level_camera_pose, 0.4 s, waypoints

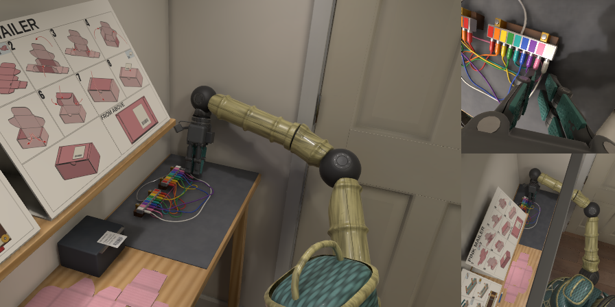R -79 726 1210, -10 95 -31, 28 33 90, 20. Base. Camera 763, 3 48 88, 100 -6 0
R480682553490595469528533590020 B500500500

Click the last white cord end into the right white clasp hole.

R481676552490594468528533590052
